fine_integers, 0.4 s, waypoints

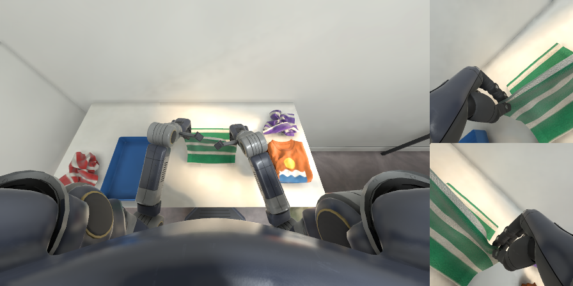R 424 -85 156, 7 1 -100, 99 14 7, 0, tips 15 35 124, 21 49 125, 4 49 126, -13 47 121, -28 49 109. L 437 124 177, 3 -1 -100, -99 14 -3, 0, tips 18 -39 125, 21 -51 126, 9 -54 127, -13 -47 122, -27 -49 110. Base. Head 0 62. Camera 96 0 746, 47 0 -88, 0 -100 0
42434,-8467,15590,20339,23339,866,0,1467,3456,12396,2143,4877,12518,437,4856,12620,-1285,4701,12119,-2773,4887,10930,43665,12413,17696,-20501,23537,-378,0,1793,-3947,12468,2136,-5098,12586,925,-5370,12731,-1257,-4693,12168,-2730,-4893,10954,0,0,0,-9,10808

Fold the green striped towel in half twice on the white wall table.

45389,-8390,12762,20757,23275,393,0,1991,7153,10519,1828,2716,11393,522,3657,11934,-1281,4731,12157,-2760,4921,10923,47214,12639,14589,-21051,23761,673,57,2081,-7802,10338,1849,-2715,11440,459,-3819,11924,-1257,-4688,12169,-2721,-4890,10954,3,0,0,-12,10806
